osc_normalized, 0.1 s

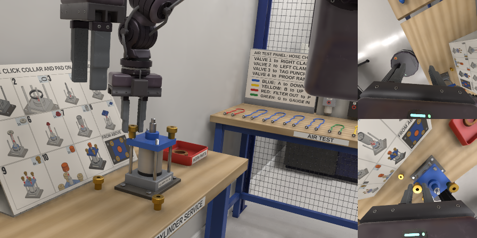R 514 -31 144, 0 0 -100, -63 -77 0, 24. L 378 276 292, 0 0 -100, 88 -48 0, 62. Base. Camera 26 678 358, 45 -87 -21, -88 -48 8

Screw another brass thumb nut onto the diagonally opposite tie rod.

[0.000, 0.000, 0.000, 0.005, 0.003, -0.300, 0.99, 0.000, 0.000, 0.000, 0.000, 0.000, 0.000, -0.12, 0.000, 0.000, 0.000]
